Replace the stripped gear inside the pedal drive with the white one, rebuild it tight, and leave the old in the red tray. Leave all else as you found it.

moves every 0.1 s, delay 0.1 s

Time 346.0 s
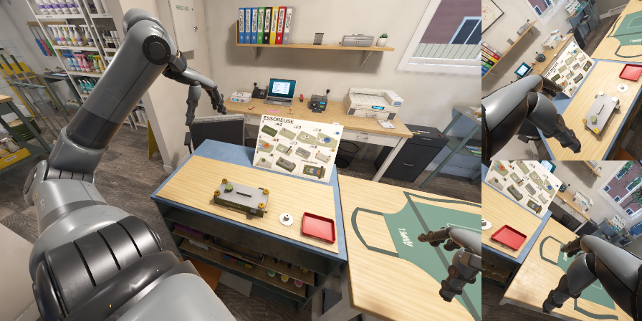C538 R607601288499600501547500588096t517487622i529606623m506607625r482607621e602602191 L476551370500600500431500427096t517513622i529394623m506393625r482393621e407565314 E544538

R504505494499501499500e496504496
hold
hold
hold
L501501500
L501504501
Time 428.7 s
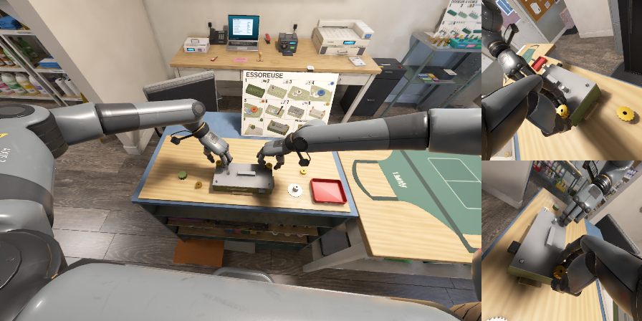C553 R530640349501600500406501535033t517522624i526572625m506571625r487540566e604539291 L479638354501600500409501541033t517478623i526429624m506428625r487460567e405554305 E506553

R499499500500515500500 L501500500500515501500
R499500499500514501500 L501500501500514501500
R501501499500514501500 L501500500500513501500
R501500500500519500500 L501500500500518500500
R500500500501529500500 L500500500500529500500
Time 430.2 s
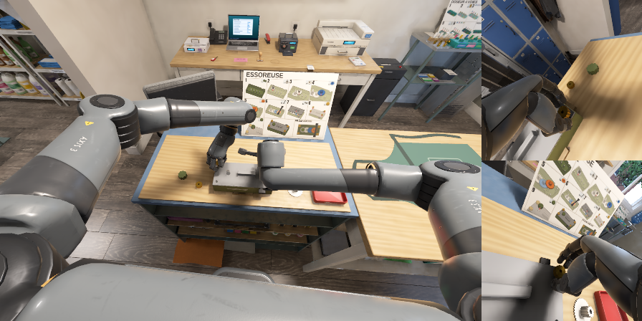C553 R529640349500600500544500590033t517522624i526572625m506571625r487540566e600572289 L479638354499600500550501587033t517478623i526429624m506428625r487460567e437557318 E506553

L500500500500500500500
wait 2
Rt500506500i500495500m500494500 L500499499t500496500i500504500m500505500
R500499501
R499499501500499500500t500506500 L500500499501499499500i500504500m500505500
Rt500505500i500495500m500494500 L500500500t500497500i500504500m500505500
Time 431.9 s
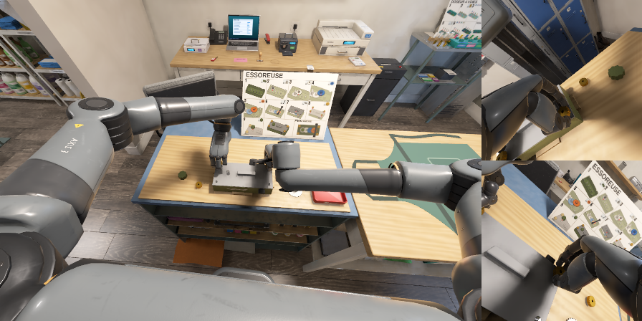C553 R529640349501600499493501600017t518530624i525564624m506564625r487540563e608565284 L479639354499600500500500600018t517472623i525438624m506438624r487460564e431559317 E506553

R500501499500453501500t501516495i499493498m500491496r500500497 L499499500500453499500r500500497
R500501499499455501500 L499499500500455500500r500500497
R500500499499468501500t501516495r500501497 L499499500500467500500t502488497r500500497e473494488
R499500500500481500500 L498499500500480499500
R498500499500486500500e486473513 L499499500500486499500r500499497
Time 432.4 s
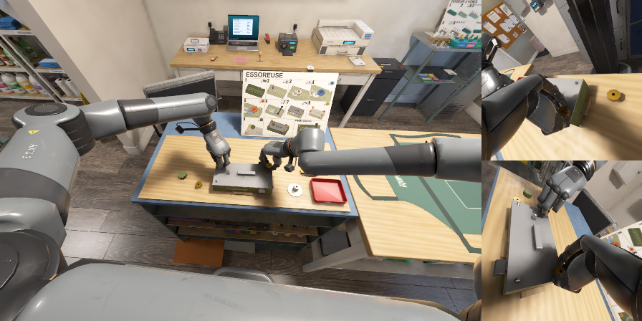C553 R530639348500600500423501564017t517530624i525563624m506564625r487540559e610547285 L479638353499600500428500570017t516472623i525439624m506438624r487460560e414556310 E506553

R499500499500487500500m500491497r500501499 L499500500501487500500
R499500499499487500500e476469516 L499500500501488500500
R499500500500487499500 L498499500500487499500
R498500500500486499500 L498499500500485499500r500499499
R498500500499484500500 L499500500500485500500
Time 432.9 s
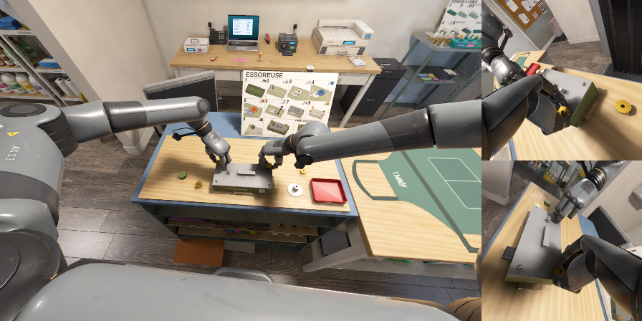C553 R530639349500600501410500543017t517530624i525563624m506563625r487542557e601533292 L479638354500600500413500549017t517472623i525439624m506438625r487459557e408555307 E506553

R499500499499479500500 L499500500500480501500e489490493
R500500499500472500500 L499500500500472500500
R499500499500467500500e495527505 L498500500501468500500
R499499499499466500500 L497500499501467500500e486480489
R499499500499468500500 L497500500500468500500e494472494
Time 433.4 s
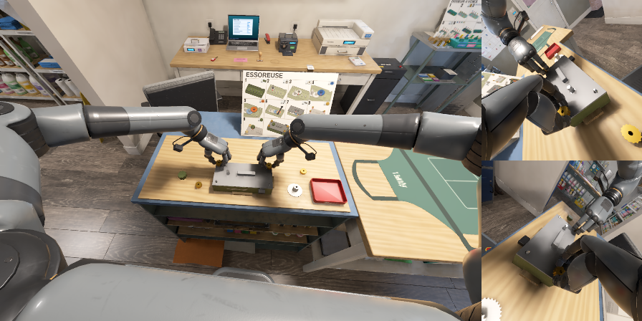C553 R530639349500600501400500499017t517529624i525563624m506563625r487542557e602547292 L479638354499600500400499506017t517472623i525438624m506438624r486458556e400549302 E506553

R499500500499472500500 L497500500500472500500
R499499499500476500500 L498500499500476500500e494489494
R499499499500477500500 L499500498500478500500e487510489
R498500499500475499500 L499500498500476500500
R498499500500472499500 L499501498501472500500
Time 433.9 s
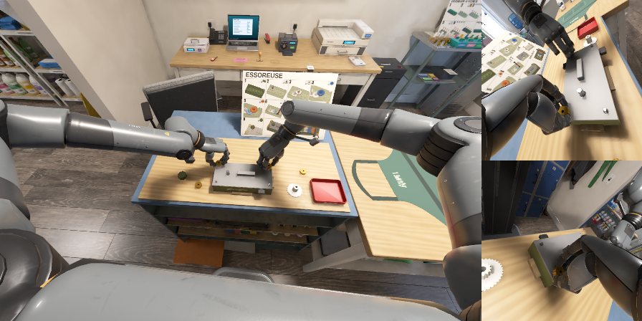C553 R530640349499600500414499449017t517529624i525563624m506563625r487542557e593555297 L479639354499600500411499455017t517472623i525438624m506438625r486458556e396544298 E506553

R499499500500465499500 L499501498501465500500
R499499500500459499500 L498500498501458500500
R499500500501455499500e461501514 L498500498501455500500
R499500500501453499500e461496512 L499500498501453500500
R499499500500453499500t499517495m500493497r500501499 L499500498500452500500
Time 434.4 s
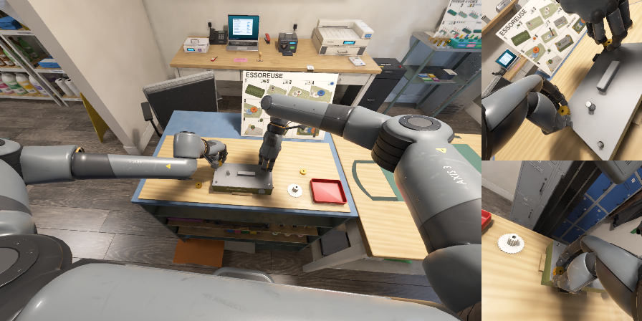C553 R530640349499600500467500406017t518529624i525563624m506562625r487542557e576558304 L479638354500600500461500408017t517471623i525438624m506438625r486458556e392561291 E506553

R499499500500454499500 L500500498500454501500
R499499500501460499500e483496504 L500500498500461501500
R499499499501469499500 L499500498500470501500e522516512
R499499498501483499500 L499500498500483501500
L500500498500494501500
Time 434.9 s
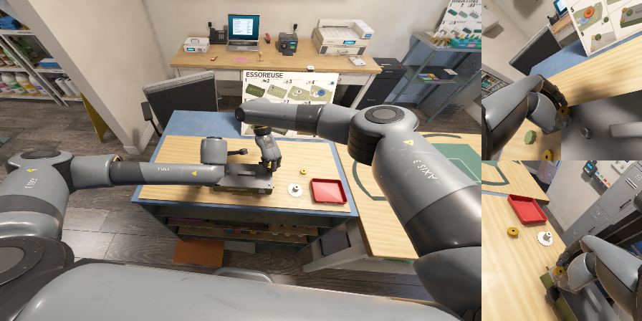C553 R530639349499600499542500409017t518530624i525563624m506563625r486543556e565556307 L479638354501600501536500407017t518472623i525438624m506438625r486458556e403575297 E506553

hold
hold
R499499499500500500500
hold
hold
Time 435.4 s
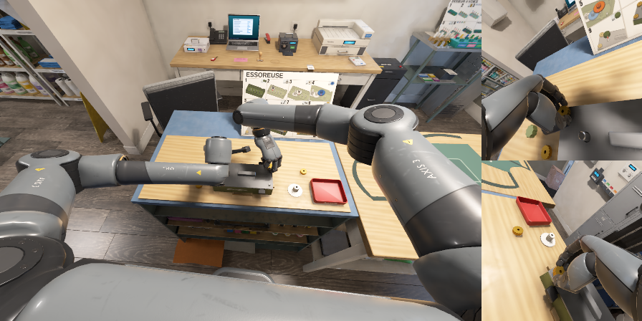C553 R530639349499600499547500412017t518530624i525563624m506563625r486543556e565556307 L479638354500600501541501409017t518472623i525438624m506438625r486458556e405575298 E506553

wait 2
R499499499501500499500e502505499
Re505512497
R500499499t499511497i500495499m500495498 Lt500493499i500505499m500506498
Rt500503500i500499500m500499500e504507498 L500500499t500498500i500501500m500501500
R500500499501501499500t500499500i500501500m500501500 L499500499500501500500t500501500i500499500m500499500
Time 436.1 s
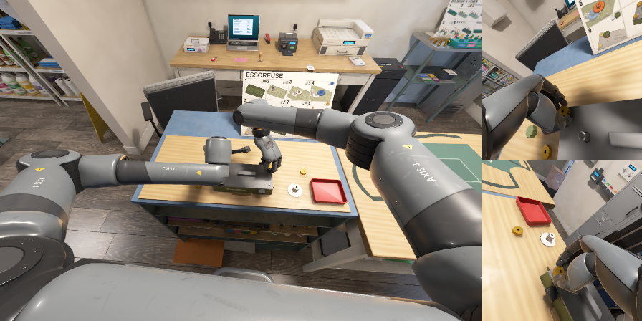C553 R530640349499600499547500412017t518530624i525563624m506563625r486543556e566559306 L479638354500600501541501409017t518472623i525438624m506438625r486458556e405576298 E506553

Rt500499500i500501500m500501500 Lt500501500i500498500m500498500
R500500500501504499500t500499500i500502500m500502500 L500500499500504500500t500502500i500498500m500498500
R500500500500515499500t500498500i500503500m500503500 L500500499500515500500t500502500i500498500m500498500
R500499500500527500500t500494500i501508500m500508500r500499503 L500500498500527500500t500505500i501493500m500492500r500501502
R501500501500539500500t499494499r500499505e513502497 L500500498500538500500i501492499m500492499r500501505e476476487
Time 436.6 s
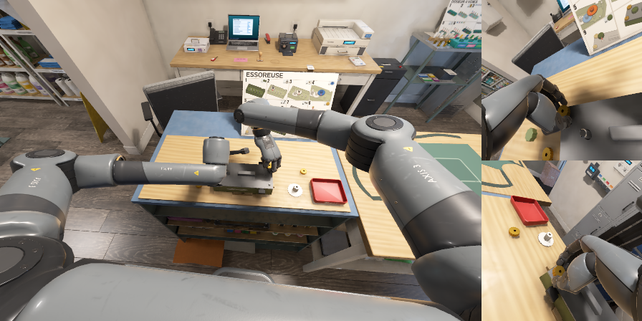C553 R530639349500600499537500407022t518527624i525566625m506565625r486543556e567561306 L479638354500600501531501405023t518474623i525435625m506436625r486458556e403574297 E506553

R502500501500547500500t499496499i500504500r500499505 L500499498500547500500t499502500r500501505
R502499501500549500500m500501500r500499505 L499499499500550500500t499501500i500498500m500498500r500501506
R502500499500549500500i500499500r500499505 L499499499500549499500r500501505
R502500499501546500500r500499505 L499498501500546499500r500501505
R501499499501542500500 L499499501500542499500e503463510
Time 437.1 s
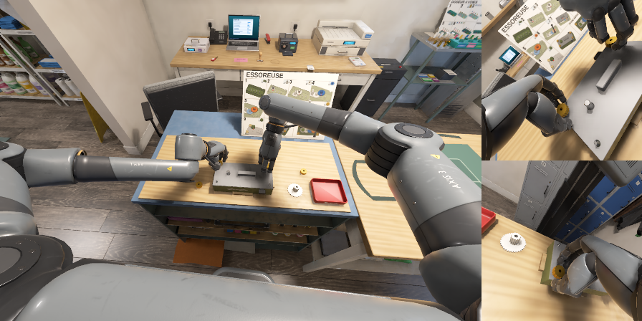C553 R530640349500600500454500411034t517522623i526572625m506572625r487541563e580563302 L479639353499600500449500414034t517478623i526428624m506428624r487460564e392560291 E506553

R500499499500535501500 L500498502500534499500
R500500499500527501500 L499498503500527499500
R500500499500524501500e521495488 L499499503500524500500e514479514
R500500500500524501500 L499499502500523501500
R500500499501524500500 L500499500499525501500
